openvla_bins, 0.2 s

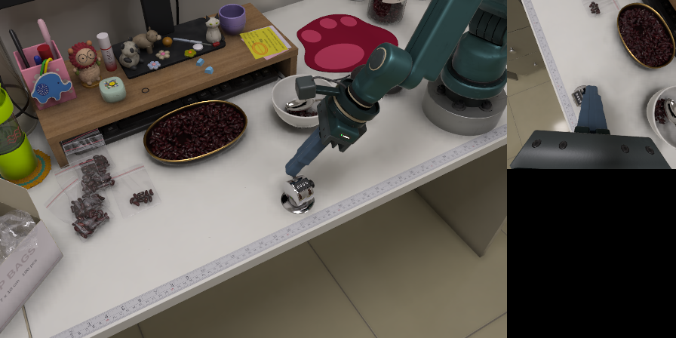R 65 -3 798, -49 58 65, -1 -75 66, 0. Camera 670, -2 -65 -76

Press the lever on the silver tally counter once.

128 128 127 128 128 128 0
